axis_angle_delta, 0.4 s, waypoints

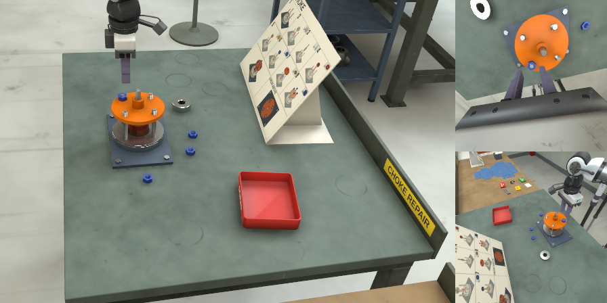R 655 -84 182, 1 0 -100, -26 -97 0, 33. Base. Camera 327 -1217 896, 38 68 -62, 90 -42 10

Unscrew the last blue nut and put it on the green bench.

position: -0.7 0.3 -1.8; rotation: 0.01 0.01 -1.00 9.5
base: 0.0 0.0 0.0
